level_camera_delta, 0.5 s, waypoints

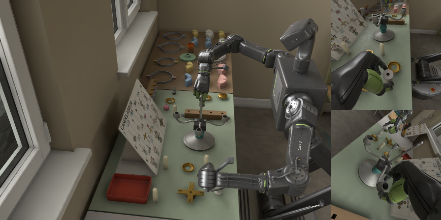R 174 939 1423, -11 99 -1, -16 -3 -99, 19, tips 15 23 125, 15 69 125, 7 45 63, -10 43 56, -22 42 51. L 204 1023 970, 50 84 21, 38 1 -93, 20, tips 15 -22 124, 15 -71 125, 6 -43 74, -10 -41 66, -21 -39 59. Base. Camera 1106, -1 57 82, 100 2 0

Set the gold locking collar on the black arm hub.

R557513554497508489527t500481500i500519500m499499510r500498506l500498505 L500506501500500500504t500502501i500497500m500500500r500500501l501500500 B500500500
